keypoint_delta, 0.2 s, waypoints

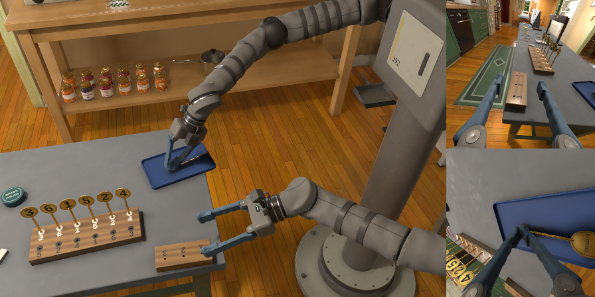R -178 851 812, -46 86 -21, 78 51 36, 0. L -55 780 518, -93 34 -15, -16 0 99, 80. Camera 1693, -1 69 72, 100 2 0

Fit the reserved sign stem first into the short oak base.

R503504499497498498504502501 L500500500
